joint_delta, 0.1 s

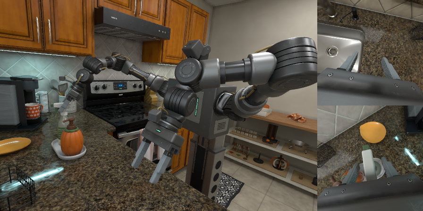R joints 124 38 -124 89 -59 -4 -30, 694 -366 219, 57 -10 -82, -17 -99 0, 64. L joints 130 41 -123 115 -65 -6 -15, 590 314 211, 53 5 -85, 9 -100 0, 70. Torso joints 752. Base. Camera 810 639 480, -59 -77 -23, -80 59 8

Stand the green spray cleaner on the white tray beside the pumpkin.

R523503507511480512506500 L501501500501500500500500 B500500500
